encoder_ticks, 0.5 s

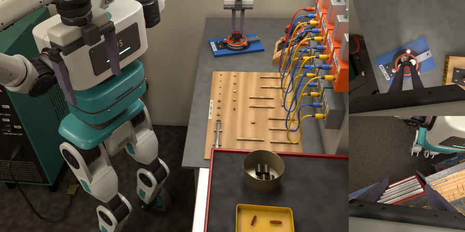R joints 159 42 -116 94 -39 111 -130, 329 -231 450, 0 0 -100, 0 100 0, 128. L joints 93 119 -94 80 89 -88 -99, 140 727 89, 0 0 -100, 86 50 0, 22. Torso joints 389. Base. Camera 944 -630 954, -51 55 -66, 77 63 -7
3860,2522,731,3120,1604,3308,573,128,3104,3399,979,2955,3058,1045,926,22,389,0,0,2048

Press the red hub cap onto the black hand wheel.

3857,2512,733,3114,1606,3307,574,128,3109,3391,942,2942,3066,1075,921,0,388,0,0,2048
